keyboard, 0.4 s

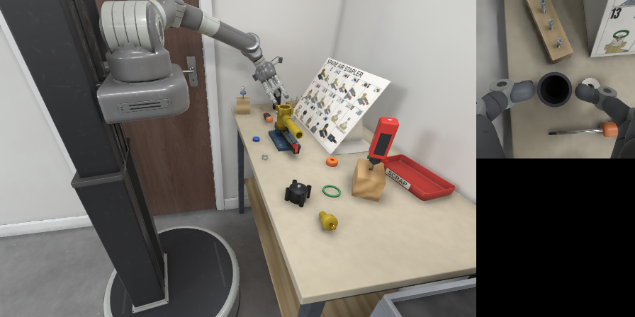R 203 391 1228, 54 84 1, 2 0 -100, 50, tips 0 -38 159, 30 123 159, 0 35 161, -30 124 157. Base. Camera 1295, -1 54 84, 100 1 0

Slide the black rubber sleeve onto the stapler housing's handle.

> d2 f10
